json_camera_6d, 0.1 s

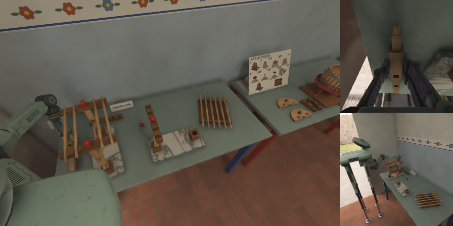R -606 151 920, 18 87 46, 89 -34 30, 25. Base. Camera 1590, 0 -64 -76
{"arm": {"position": [-0.606, 0.151, 0.920], "rotation": [-0.413, -0.353, 0.839, 0.892, -0.342, 0.295], "gripper": 0.025}, "base": [0.000, 0.000, 0.000]}

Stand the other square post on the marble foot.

{"arm": {"position": [-0.605, 0.132, 0.897], "rotation": [-0.412, -0.350, 0.841, 0.892, -0.342, 0.294], "gripper": 0.015}, "base": [0.000, 0.000, 0.000]}
